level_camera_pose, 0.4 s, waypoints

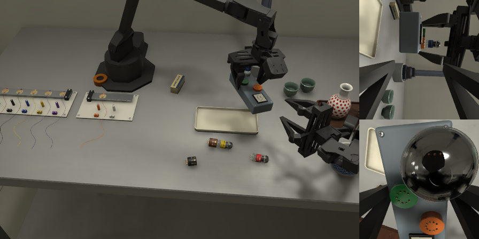R 183 647 758, -11 99 -5, 95 12 30, 58. L 268 637 645, -50 6 87, 4 -99 10, 56. Camera 786, -1 72 70, 100 2 0
R546662439489599495595512530058 L567659411450506587504401510056

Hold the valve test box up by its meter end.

R550660441489599493587513548054 L566662413450502586501400503056
